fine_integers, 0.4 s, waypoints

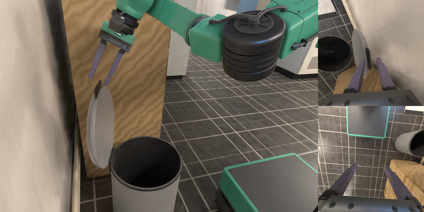R 325 60 723, 0 0 -100, 0 100 0, 80. L 279 654 638, -1 43 -90, 27 87 41, 32. Camera -255 677 865, 81 -30 -51, -31 -95 8
32513,6006,72327,-13,-31392,41,8000,27859,65401,63809,-4115,-29743,-6634,3183

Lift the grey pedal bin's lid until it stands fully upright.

32509,6001,72335,-10,-31405,18,8000,27102,63000,68984,-4100,-29732,-6630,3183
